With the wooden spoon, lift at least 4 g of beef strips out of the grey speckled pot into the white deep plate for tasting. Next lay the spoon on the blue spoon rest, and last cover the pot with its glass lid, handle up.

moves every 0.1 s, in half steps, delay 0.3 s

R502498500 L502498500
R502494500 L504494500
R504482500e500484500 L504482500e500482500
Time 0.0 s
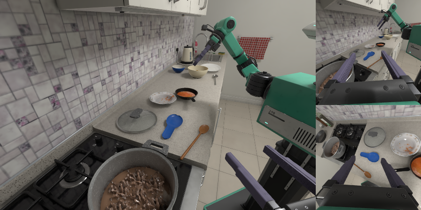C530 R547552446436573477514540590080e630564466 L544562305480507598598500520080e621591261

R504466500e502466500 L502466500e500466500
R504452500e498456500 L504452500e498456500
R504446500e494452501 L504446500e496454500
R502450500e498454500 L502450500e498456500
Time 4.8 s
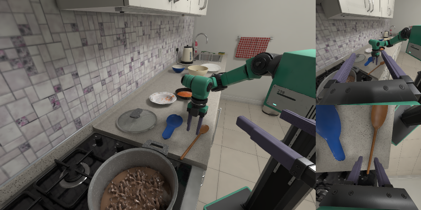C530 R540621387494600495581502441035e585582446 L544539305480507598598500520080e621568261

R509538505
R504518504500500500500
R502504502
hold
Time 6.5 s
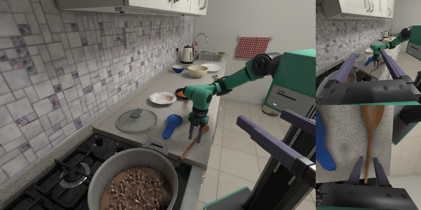C530 R543632387495600494579500438032e591585446 L544539305480507598598500520080e621568261

R504516504
R504508502
R504508502500500500482
hold
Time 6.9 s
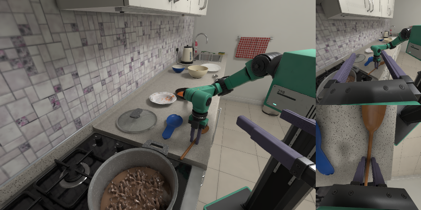C530 R543636388495600494579500438018e592586446 L544539305480507598598500520080e621568261

hold
hold
hold
hold
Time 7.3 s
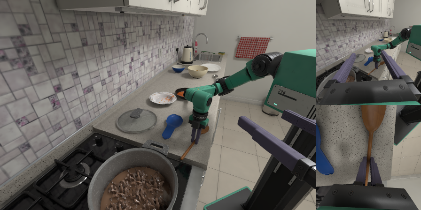C530 R543636388495600494579500438010e592586446 L544539305480507598598500520080e621568261

R500488504500494500500
R500470504500486500500
R501456506500474500500
R503456508500464500500
R503464510500452500500
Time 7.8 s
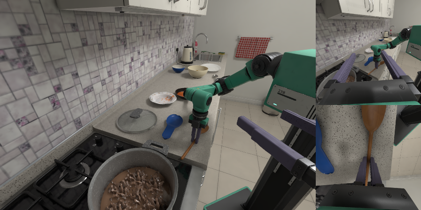C530 R543634388495600494582500442010e592585447 L544539305480507598598500520080e621568261

R501476510500442500500
R501486512500436500500
R500490514500434500500
R500492514500434500500
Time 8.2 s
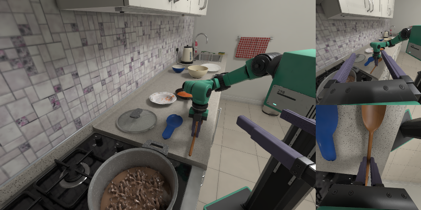C530 R543626390498600493597500474010e589579450 L544539305480507598598500520080e621568261

R502494514500436500500
R504496514500436500500
R501498512500434500500
R501500512500434500500e494492501
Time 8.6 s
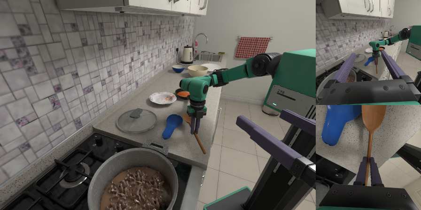C530 R543625393502600493597500523010e587574453 L544539305480507598598500520080e621568261

R501500512500434500500e494494501
R504500514500434500500e494490503
R502500514500434502500
R499500512500434502500
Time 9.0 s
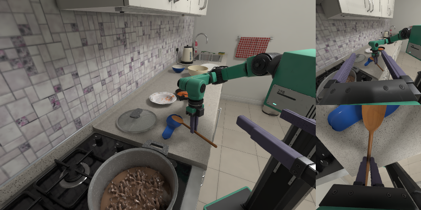C530 R542625396506600494574500567010e586571454 L544539305480507598598500520080e621568261

R501500512500434500500
R502500514500434500500
R501500512500434500500
R499502512500434502500
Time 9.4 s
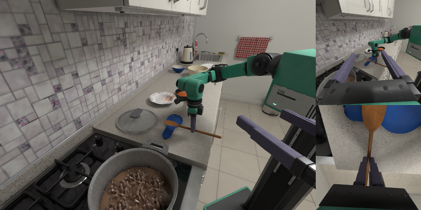C530 R542625398507600498532500595010e584568455 L544539305480507598598500520080e621568261

R500506514498434504500
R502512514497436506500
R503520512495438509500
R501524510492444515500
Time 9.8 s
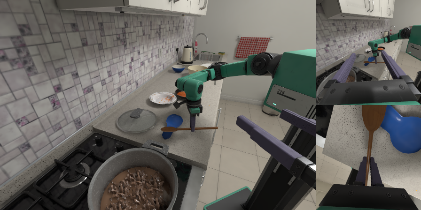C530 R542626401506600501483500598010e584565456 L544539305480507598598500520080e621568261

R499524510488452521500
R501516506487468524500
R502508498484484522500
R501504494482490520500
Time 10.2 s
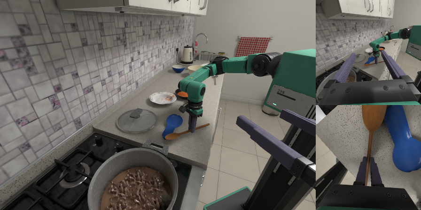C530 R541632404496600496444501583010e586553461 L544539305480507598598500520080e621568261

R498502498479494527500
R496500502472498537500
R498498502468500540500
R502494498471500531500
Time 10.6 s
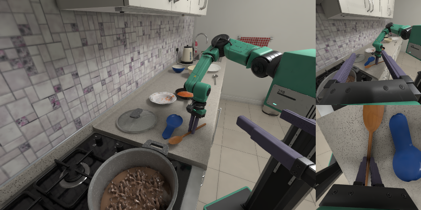C530 R541633403476595481435499576011e584528459 L544539305480507598598500520080e621568261

R502496498477500525500
R500498498479500525500
R500498500481500524500
R500496500484500522500
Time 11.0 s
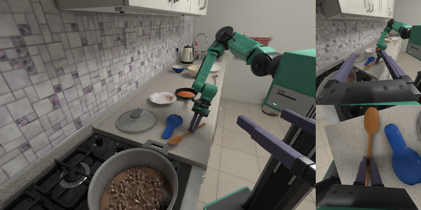C530 R541633404456582463435500576010e590525461 L544539306480507598598500520080e621568261

R500496500484500520500
R500496502484500520500
R500496502482500520500
R502496500480500522500
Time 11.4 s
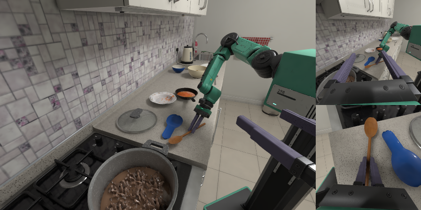C530 R541632403446570454435500576010e603533466 L544539305480507598598500520080e621568261

R504496498482500520500
R504496496489500511500
R502498498496500504500
hold
